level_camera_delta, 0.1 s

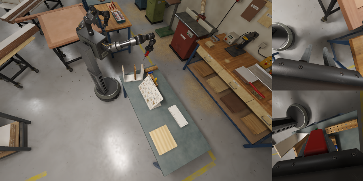R 204 1223 1297, -25 97 -1, 93 25 27, 42. L -520 1281 1951, -34 94 4, 12 0 99, 35. Base. Camera 1575, 3 88 48, 100 -4 0

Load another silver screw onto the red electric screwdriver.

R532544470496527493490 L500500500 B500500500
